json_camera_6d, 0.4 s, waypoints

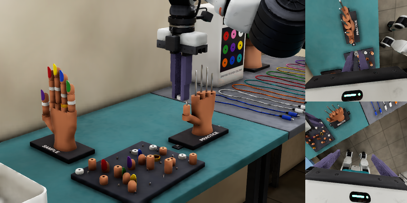R 342 -177 1149, 0 95 33, 98 -6 18, 128. L 73 -19 1271, 0 95 32, 72 22 -65, 18. Camera 553, 0 -95 -32
{"right": {"position": [0.342, -0.177, 1.149], "rotation": [-0.185, -0.320, 0.929, 0.983, -0.060, 0.175], "gripper": 0.128}, "left": {"position": [0.073, -0.019, 1.271], "rotation": [0.691, -0.230, 0.685, 0.723, 0.221, -0.655], "gripper": 0.018}}

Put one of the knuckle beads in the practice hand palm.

{"right": {"position": [0.342, -0.177, 1.149], "rotation": [-0.185, -0.319, 0.930, 0.983, -0.059, 0.175], "gripper": 0.128}, "left": {"position": [0.092, -0.025, 1.313], "rotation": [0.676, -0.240, 0.697, 0.737, 0.222, -0.639], "gripper": 0.000}}
